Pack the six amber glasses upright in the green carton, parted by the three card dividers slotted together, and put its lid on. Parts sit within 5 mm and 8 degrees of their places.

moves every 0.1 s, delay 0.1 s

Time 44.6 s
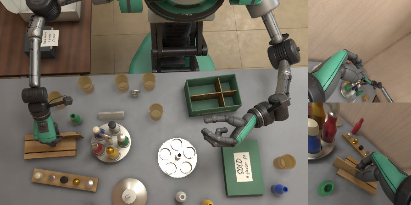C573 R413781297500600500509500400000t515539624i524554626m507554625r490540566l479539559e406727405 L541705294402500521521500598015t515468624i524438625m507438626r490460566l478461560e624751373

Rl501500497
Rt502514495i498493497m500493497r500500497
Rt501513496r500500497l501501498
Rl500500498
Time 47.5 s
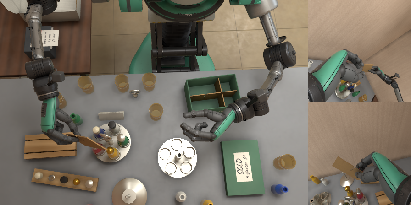C573 R451720287567562460458487410000t515540624i524554625m507554625r490542556l478541551e405720407 L527705298402500521521500598015t515468624i524438625m507438626r490460566l478461560e620751370

R549491505495494481500
R549490507495494481500
R548489510496494482500
R547488513497493482500
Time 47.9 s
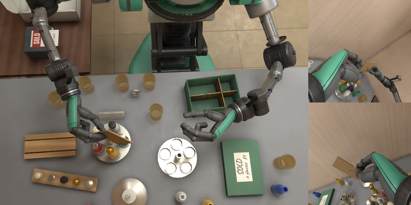C573 R471715290584539462462492408000t515540624i524554625m507554625r490542556l478541551e406722405 L527705298402500521521500598015t515468624i524438625m507438626r490460566l478461560e620751370

R545487516498492482500
R543487518498491482500
R541486519498491483500
R538487518498492485500
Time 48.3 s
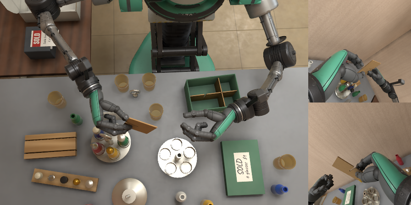C573 R490709297595516472472498404000t515540624i524554625m507554625r490542556l478541551e407726402 L527705298402500521521500598015t515468624i524438625m507438626r490460566l478461560e620751370

R530490514499493488500
R520493510499495491500
R509496505
hold
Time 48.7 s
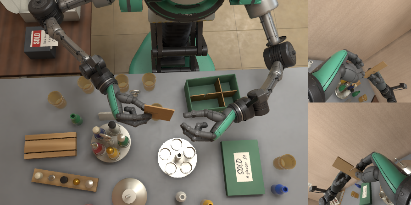C573 R501704303598500479479500402000t515540624i524554625m507554625r490542556l478541551e408731399 L527705298402500521521500598015t515468624i524438625m507438626r490460566l478461560e620751370

R500500501
hold
hold
L492501505501498500500
L484502509502496500500e506497501
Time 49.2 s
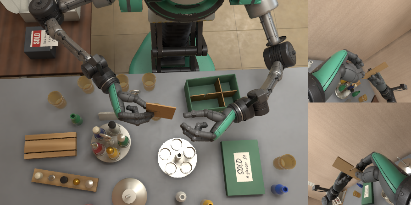C573 R501704303598500480480500402000t515540624i524554625m507554625r490542556l478541551e408730400 L527705298402500520520500598015t515468624i524438625m507438626r490460566l478461560e620751370

L479502511501496500500e503496500
L479501509500497500500e498497498
L480500506e494498496
L483500504
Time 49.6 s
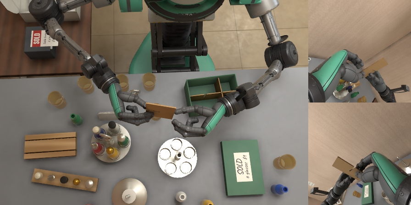C573 R501704303598500480480500402000t515540624i524554625m507554625r490542556l478541551e408730400 L518706301401500515515499599015t515468624i524438625m507438626r490460566l478461560e620750370

L490499502
hold
hold
Lt500497500i500503500m500503500
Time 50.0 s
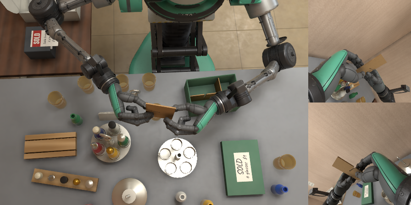C573 R501704303598500480480500402000t515540624i524554625m507554625r490542556l478541551e408730400 L515705302401500515515499599015t515468624i524438625m507438626r490460566l478461560e619750369

L500500500t500495500i500505500m500506500
Li500505500
Lt499495500i499506500m500506500
Lt499496500i499506500m500506500
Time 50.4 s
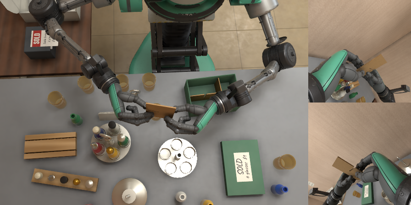C573 R501704303598500480480500402000t515540624i524554625m507554625r490542556l478541551e408730400 L515706302401500515515499599004t515463624i524443626m507444626r490460566l478461560e619750369

Lt500496500i500506500m500505500
Lt500498499i500501499m499502499
Rt502514495m499494497r499501500 Lt501492497i499502498m499503497r500500499l501500498
Lt501486494i498504497m499505496r500500497
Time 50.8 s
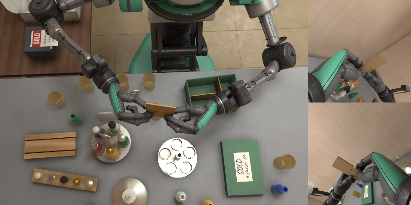C573 R501704303598500480480500402000t515540624i524554625m507554625r490542556l478541551e408730400 L515706302401500515515499599000t515462625i524446625m506447626r490460566l479461560e619750369

Lt502485494i499506497m500507496l501500497
R500499500 Lt502487495r500500497
Lr500500497l501500497
Lt501488496i498506498
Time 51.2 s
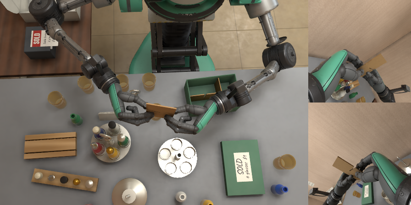C573 R501704303598500480480500402000t515541624i524554626m506554625r490543556l478541551e408731399 L515706302401500515515499599000t515460624i524446625m507447625r490460562l479461556e619750369

Lr500500497l500500498
Lr500500497l500500498
Rt501510496i499495498m499495498
Rt500503499i500498499m500498499 Lr499499498l500499498
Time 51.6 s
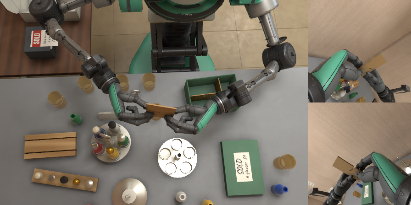C573 R501704303598500480480500402000t515540624i524554626m506554625r490543556l478541551e408731399 L515706302401500515515499599000t515460624i523446625m507447625r491460559l479461554e619750369

Rt500499500i500501500m500501500
Rt500499500i500502500
Rt500499500i500502500m500502500 Lt501487495r500499499l500499499
Rt500498500i500502500m500503500
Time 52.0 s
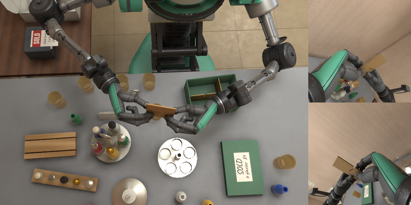C573 R501704303598500480480500402002t515538624i524556626m506555625r490543556l478541551e408731399 L515706302401500515515499599000t515460624i523446625m507447625r490459558l479460552e619750369

Rt500494500i500506500m500506500r500499501l500499501
Rr500500503l501498503 Lr500499499l500499499
Rm500504500r500499504l501498505
Rr501497505l500499503
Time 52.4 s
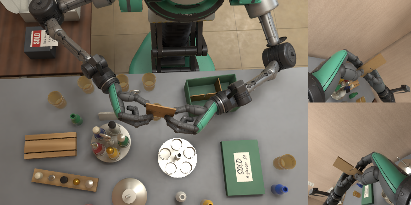C573 R501704303598500480480500402013t515533624i524561625m506561625r490542559l479540554e408731399 L515706302401500515515499599000t515460624i523446625m507447625r490458556l478458551e619750369

R499500501r500498506l500500502
R492500503l500500502
R483500504t500497500i499502500m500502500r500501503
R479498505500500501500t500492500i499508500m500508500r500500502
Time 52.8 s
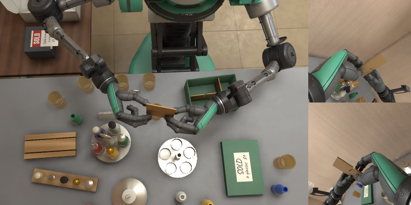C573 R498704304598500480480500402015t515532624i524562626m506562625r490540565l478539557e407726403 L515706302401500515515499599000t515460624i523446625m507447625r490458556l478458551e619750369

R480497506500500502500m500507500l501500502
R482496507500499503500i500505500
R482497508501498506500 L501501500500501500500
R480497511501498508500l500500501 L502502501498502499500
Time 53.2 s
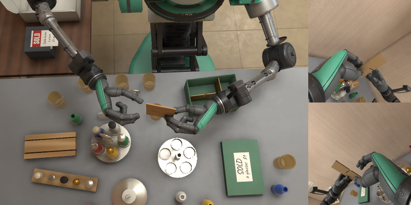C573 R490704306598505481481499402029t515525624i523569626m506569625r490540566l479539559e405715411 L515706302401500516516499599000t515460624i523446625m507447625r490458556l478458551e619750369

R479497514501498510500 L503503502497502498500
R476498518501497511500e500487527 L505504504495504496500
R471505522501496514500e501494529 L507508506492507494500
R468511525501495517500e501498532 L510511508489510493500
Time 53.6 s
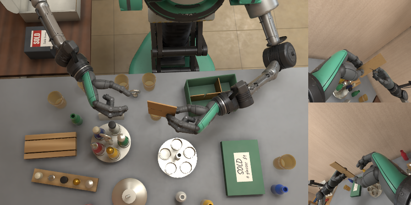C573 R480704313597521484484498401029t515525624i523569626m506569625r490540566l479539559e405708422 L517708303403506522522505597000t515460624i523446625m507447625r490458556l478458551e619750370

R468518527502495518500e503497530 L511512509487511492500
R469521527502495519500 L512512510487511492500
R471525526502495519500 L512513511487511492500
R472527525502495519500 L512513510486512492500
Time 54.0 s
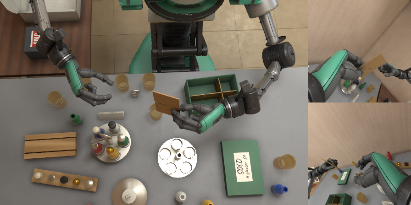C573 R466713324589545491491496400029t515525624i523569626m506569625r490540566l479539559e406706435 L522714308408522534538518591000t515460624i523446625m507447625r490458556l478458551e620753371

R474528524502495519500 L511513510486512491500
R474528524502495519500 L511513510487512491500
R476530524502495518500 L511513511487511491500
R476531524502495518500 L511513511487511492500
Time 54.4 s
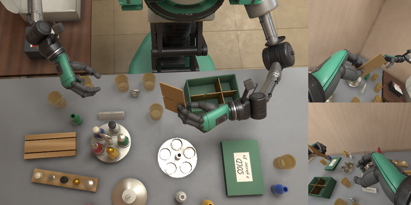C573 R455726334575566497499497400029t515525624i523569626m506569625r490540566l479539559e409703443 L527720312419540542555528579000t515460624i523446625m507447625r490458556l478458551e620752371

R477534524502495518500 L511514511487512491500
R476536524502496517500 L511513511487512491500
R476539524501496514500 L511513511486512491500
R476541523501497509500 L511513511486511492500
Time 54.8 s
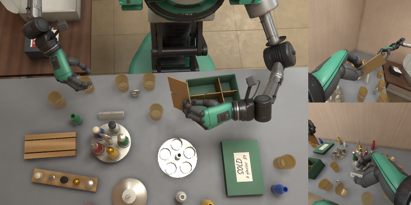C573 R444742344558581502505499400029t515525624i523569626m506569625r490540566l479539559e413701451 L532726317432557546570534562000t515460624i523446625m507447625r490458556l478458551e620751370

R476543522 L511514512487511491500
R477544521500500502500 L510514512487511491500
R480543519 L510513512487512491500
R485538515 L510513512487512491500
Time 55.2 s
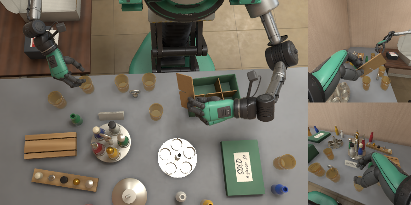C573 R435760352555584503506499400029t515525624i523569626m506569625r490540566l479539559e415704457 L537733322447573543583534544000t515460624i523446625m507447625r490458556l478458551e621749370

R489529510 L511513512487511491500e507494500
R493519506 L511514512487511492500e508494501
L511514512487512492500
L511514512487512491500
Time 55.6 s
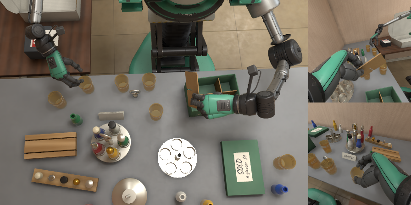C573 R432768355555584503506500400029t515525624i523569626m506569625r490540566l479539559e415706457 L542739326463586536593530523000t515460624i523446625m507447625r490458556l478458551e624747371

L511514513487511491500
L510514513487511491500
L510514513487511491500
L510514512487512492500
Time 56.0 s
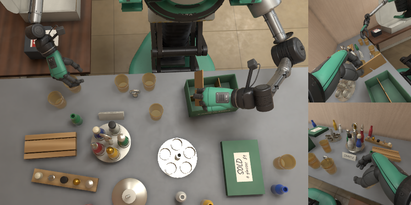C573 R432768355554584503506500400029t515525624i523569626m506569625r490540566l479539559e415706457 L547746331480595524598520503000t515460624i523446625m507447625r490458556l478458551e627747372

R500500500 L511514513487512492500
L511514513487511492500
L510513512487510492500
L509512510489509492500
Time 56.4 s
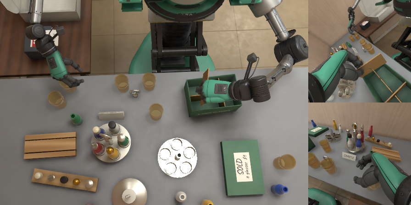C573 R432768355554584503506500400029t515525624i523569626m506569625r490540566l479539559e415706457 L552751336493600508599508485000t515460624i523446625m507447625r490458556l478458551e630746375

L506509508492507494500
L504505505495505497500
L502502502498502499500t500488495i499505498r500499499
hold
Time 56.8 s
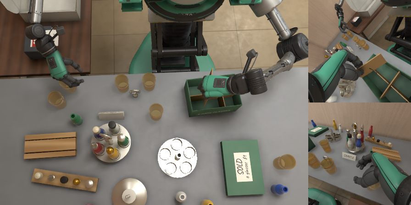C573 R432768355554584503506500400029t515525624i524569626m506569625r490540566l479539559e415706457 L554754338499600500597500477000t515460624i523446625m507447625r490458556l478458551e632746376

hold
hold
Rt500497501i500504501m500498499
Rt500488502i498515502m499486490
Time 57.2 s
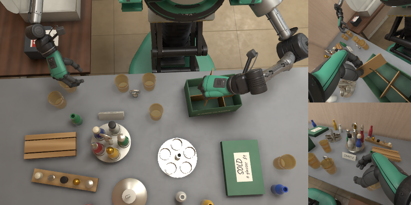C573 R432768355554584503506500400030t515524625i524570626m506569625r490540566l479539559e415706457 L554754338500600500597500477000t515460623i523446625m507447625r490457556l478458551e632746376

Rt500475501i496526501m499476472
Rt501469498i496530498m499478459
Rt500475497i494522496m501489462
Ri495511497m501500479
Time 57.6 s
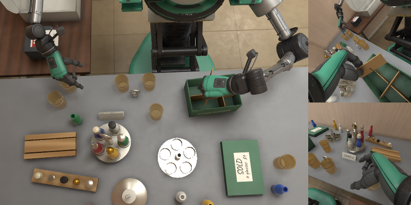C573 R432768355554584503506500400064t515494625i519602625m505543584r490540566l479539559e415706457 L554754338500600500597500477000t515460623i523446625m507447625r490457556l478458551e632746376

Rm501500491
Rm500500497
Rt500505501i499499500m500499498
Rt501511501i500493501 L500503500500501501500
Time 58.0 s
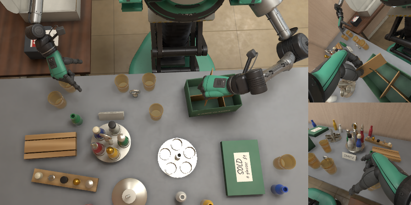C573 R432768355554584503506500400070t514489623i515605624m506544575r490540566l479539559e415706457 L554754338499600500597500477000t515460623i523446625m507447625r490457556l478458551e632746376

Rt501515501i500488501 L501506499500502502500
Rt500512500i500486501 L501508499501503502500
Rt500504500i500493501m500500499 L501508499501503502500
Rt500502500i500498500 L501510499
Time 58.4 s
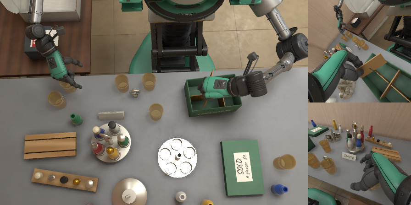C573 R432768355554584503506500400048t515504624i515591625m506544574r490540566l479539559e415706457 L554757337497600501596503474000t515460623i523446625m507447625r490457556l478458551e632748377

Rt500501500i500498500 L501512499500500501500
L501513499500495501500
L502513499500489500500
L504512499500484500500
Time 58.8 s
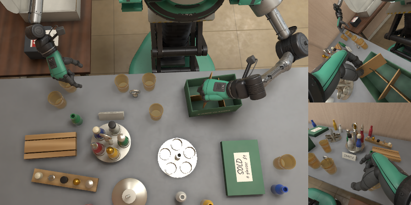C573 R432768355554584503506500400046t515505624i515589625m506544574r490540566l479539559e415706457 L554762337496600501598504480000t515460623i523446625m507447625r490457556l478458551e634750380

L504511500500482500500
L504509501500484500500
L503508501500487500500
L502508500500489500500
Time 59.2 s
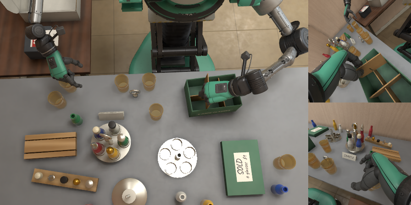C573 R432768355554584503506500400046t515505624i515589625m506544574r490540566l479539559e415706457 L556766337496600500600504502000t515460623i523446625m507447625r490457556l478458551e638752386

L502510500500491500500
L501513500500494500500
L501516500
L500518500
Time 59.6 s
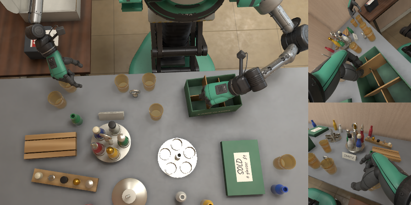C573 R432768355554584503506500400046t515505624i515589625m506544574r490540566l479539559e415706457 L556772337496600500599504512000t515460623i523446625m507447625r490457556l478458551e640753389

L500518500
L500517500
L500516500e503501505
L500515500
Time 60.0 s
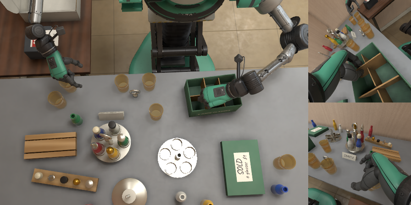C573 R432768355554584503506500400046t515505624i515589625m506544574r490540566l479539559e415706457 L556779337496600500599504512000t515460623i523446625m507447625r490457556l478458551e641755392

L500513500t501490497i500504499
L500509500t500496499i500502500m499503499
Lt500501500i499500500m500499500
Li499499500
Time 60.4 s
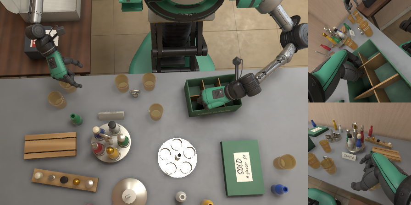C573 R432768355554584503506500400046t515505624i515589625m506544574r490540566l479539559e415706457 L556782337496600500599504512000t515461624i524446626m507447625r490457556l478458551e641755393

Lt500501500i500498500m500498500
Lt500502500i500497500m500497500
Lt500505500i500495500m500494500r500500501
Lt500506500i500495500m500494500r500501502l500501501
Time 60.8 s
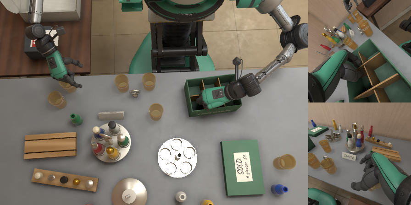C573 R432768355554584503506500400046t515505624i515589625m506544574r490540566l479539559e415706457 L556783337496600500599504512006t515463624i523443625m507443625r490457556l478458551e641755393

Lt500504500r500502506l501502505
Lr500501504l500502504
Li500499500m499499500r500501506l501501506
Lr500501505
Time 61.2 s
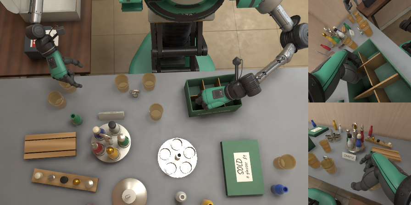C573 R432768355554584503506500400046t515505624i515589625m506544574r490540566l479539559e415706457 L556783337496600500599504512013t515467624i523439625m507439625r490459561l478460556e641755393

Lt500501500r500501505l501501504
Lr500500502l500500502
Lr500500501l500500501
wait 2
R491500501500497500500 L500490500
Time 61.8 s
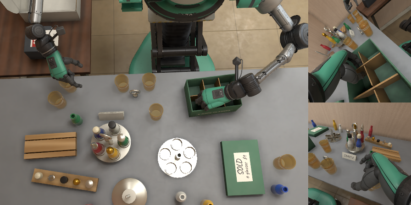C573 R432768355554584503506500400046t515505624i515589625m506544574r490540566l479539559e415706457 L556783337496600500599504512015t515468624i523439625m506438625r490460566l479461559e641755393

R479500501500494500500 L501480500499500500500
R466500501500491500500 L504472497498500500500
R460500501500490500500 L509470493497500500500
R464500501500493500500 L519468485494501499500
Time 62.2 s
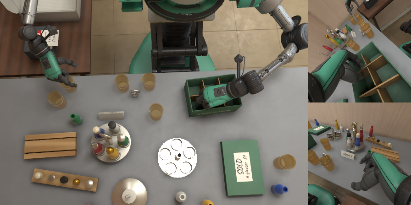C573 R422768355554584508515500401046t515505624i515589625m506544574r490540566l479539559e412710452 L557775336496600498599504511015t515468624i523439625m506438625r490460566l479461559e642752391

R475500501 L528468477491501499500
R488499501 L535470471489500498500
R496499501 L538473469489500498500
L539475468489501498500
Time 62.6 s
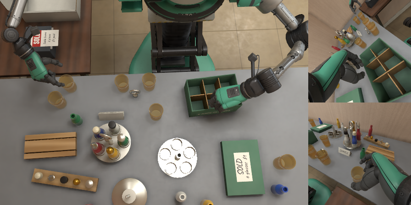C573 R413768356554584510519500402046t515505624i515589625m506544574r490540566l479539559e410711450 L569762326498599485599504510015t515468624i523439625m506438625r490460566l479461559e645747391

L539476468489501498500
L539478468488501498500
L539479468488501498500
L540479467489501498500
